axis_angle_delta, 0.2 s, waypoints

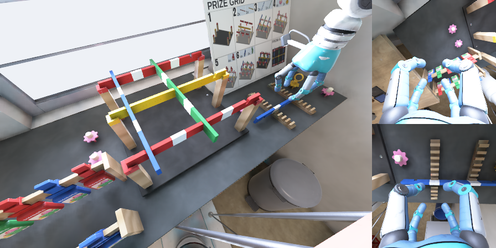R 335 -425 855, -1 1 -100, -55 -84 -1, 51, tips 0 -32 123, 32 0 123, 0 32 123, -32 0 123. L 386 284 1016, 0 0 -100, 45 -89 0, 49, tips 0 31 123, 31 0 123, 0 -31 123, -31 0 123. Base. Head -20 54. Camera 145 -25 1116, 55 -20 -81, -34 -94 0

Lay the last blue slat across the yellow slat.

right position: 0.0 0.0 -2.7; rotation: -0.88 0.00 -0.47 0.1; gripper: 5.1; thumb: 0.0 0.0 0.0; index: 0.0 0.0 0.0; middle: 0.0 0.0 0.0; ring: 0.0 0.0 0.0
left position: 0.0 0.0 0.0; rotation: 0.90 0.32 -0.30 0.1; gripper: 4.8; thumb: 0.0 -0.1 0.0; index: 0.0 0.0 0.0; middle: 0.0 0.0 0.0; ring: 0.0 0.0 0.0
